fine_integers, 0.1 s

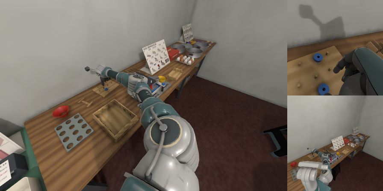R 696 -550 99, 22 12 -97, 45 -89 -1, 28, tips 15 17 124, 15 76 125, 7 44 74, -10 40 66, -21 40 59. Base. Head -65 45. Camera 89 -80 626, 30 -64 -71, -91 -42 0
69560,-55009,9859,-29723,-7026,-3788,2772,1459,1728,12410,1515,7648,12537,661,4352,7416,-980,3992,6577,-2100,3955,5910,0,0,0,-11350,7864

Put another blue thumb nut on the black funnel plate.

69279,-55114,7556,-29736,-7020,-3801,2781,1471,1701,12412,1518,7657,12536,662,4353,7425,-986,3988,6578,-2147,3958,5845,-8,-4,1,-11347,7864
